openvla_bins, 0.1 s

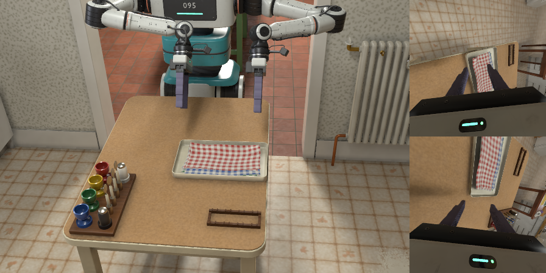R -81 -112 1678, -3 100 2, -14 1 -99, 76. L 181 -94 1633, -3 100 3, -13 3 -99, 57. Base. Camera 1017, -5 -82 -58

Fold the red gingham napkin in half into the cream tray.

122 122 129 135 128 128 185 129 122 127 134 128 127 184 128 128 128
